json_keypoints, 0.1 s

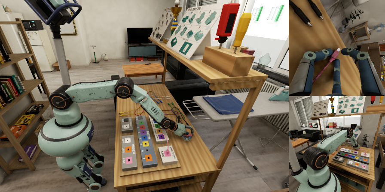R 799 -114 841, 82 0 -57, 28 -87 41, 28, tips 0 -22 147, 19 11 146, -19 11 146. Base. Camera 353 -772 1580, 14 85 -50, 99 -16 0
{"arm": {"points": [700.7, -114.2, 909.7, 792.4, -93.4, 831.5, 805.9, -134.9, 850.8], "thumb": [0.0, -21.6, 146.6], "index": [18.9, 10.9, 146.4], "middle": [-19.3, 11.0, 146.3]}, "base": [0.0, 0.0, 0.000]}

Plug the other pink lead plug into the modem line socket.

{"arm": {"points": [700.7, -114.1, 905.8, 794.3, -99.3, 830.2, 804.0, -129.0, 844.1], "thumb": [0.0, -15.6, 144.6], "index": [11.9, 6.9, 143.4], "middle": [-12.3, 7.0, 143.3]}, "base": [-0.2, -0.1, 0.000]}
